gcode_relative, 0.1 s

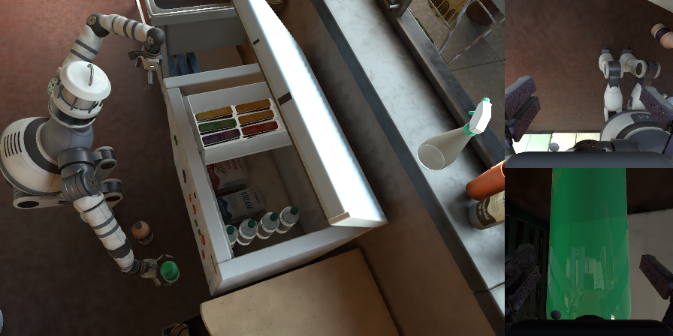R 310 -513 156, 79 -29 -55, 34 94 0, 120. L 408 220 750, -33 0 -94, 0 -100 0, 120. Camera 375 -774 1940, 27 35 -90, 93 -32 15

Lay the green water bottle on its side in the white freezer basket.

T1 G91 G1 X0.0 Y0.0 Z0.0 A0.0 B0.0 C0.0 S80.0
